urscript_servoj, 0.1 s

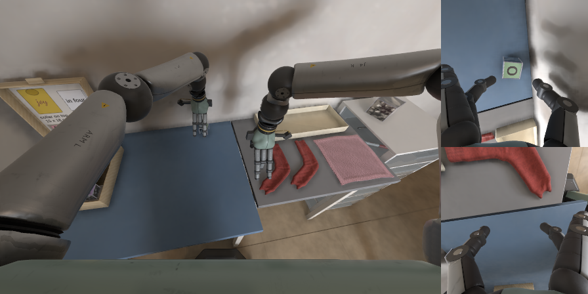R joints 107 31 -116 107 -67 11 -22, 500 -138 948, -3 6 -100, -99 -11 3, 90, tips 0 -54 145, 23 99 132, 0 53 146, -23 103 129. L joints 92 -2 -118 33 -66 18 -54, 742 88 917, 18 -1 -98, 98 -8 18, 65, tips 0 42 145, 23 -101 131, 0 -41 147, -23 -101 131. Torso joints 760. Base. Head 0 52. Camera 132 -1 1480, 61 0 -79, 0 -100 0
servoj([1.8611, 0.5452, -2.0227, 1.8626, -1.1650, 0.1983, -0.3832]) # right
rq_move(74) # right
set_thumb([0.000, -0.054, 0.145]) # right
set_index([0.023, 0.099, 0.132]) # right
set_middle([0.000, 0.053, 0.146]) # right
set_ring([-0.023, 0.103, 0.129]) # right
servoj([1.5993, -0.0374, -2.0544, 0.5728, -1.1558, 0.3134, -0.9404]) # left
rq_move(124) # left
set_thumb([0.000, 0.042, 0.145]) # left
set_index([0.023, -0.101, 0.131]) # left
set_middle([0.000, -0.041, 0.147]) # left
set_ring([-0.023, -0.101, 0.131]) # left
set_torso([0.760])
set_base([0.000, 0.000, 0.0000])
set_head([0.0004, 0.9087])

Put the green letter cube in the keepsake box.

rq_move(73) # right
set_index([0.023, 0.103, 0.128]) # right
servoj([1.5954, -0.0417, -2.0587, 0.5648, -1.1535, 0.3171, -0.9418]) # left
rq_move(133) # left
set_thumb([0.000, 0.040, 0.145]) # left
set_index([0.023, -0.103, 0.129]) # left
set_middle([0.000, -0.037, 0.147]) # left
set_ring([-0.023, -0.103, 0.129]) # left
set_base([0.000, 0.000, 0.0005])
set_head([0.0004, 0.9102])
